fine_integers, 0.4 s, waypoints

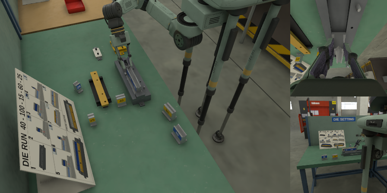R 563 14 96, -3 51 -86, -100 2 5, 23. Base. Camera 806 840 824, -25 -61 -75, -92 38 0
56259,1433,9591,-19034,19654,5768,2339,0,0,0

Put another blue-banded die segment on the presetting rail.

55949,1501,8704,-19009,19333,5177,1286,3,10,1
